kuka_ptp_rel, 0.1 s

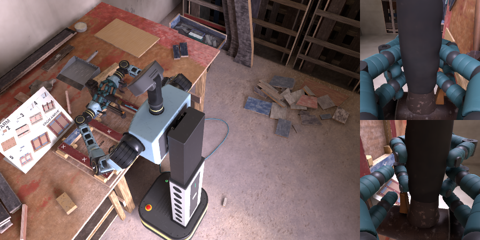R joints 32 23 -14 70 106 -88 -81, 538 -115 1023, 0 98 -19, 0 19 98, 58, tips 18 -37 131, 19 37 131, -19 37 131, -19 -38 131. L joints 31 7 -34 72 110 -57 -84, 519 -110 1030, 5 -100 2, -1 -2 -100, 33, tips 20 25 130, 19 -24 130, -19 -21 130, -19 25 130. Torso joints 759. Base. Camera -473 649 2382, 31 -50 -81, -85 -52 -1

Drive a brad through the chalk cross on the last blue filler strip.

R: GRIP(57.9)
L: GRIP(17.6)
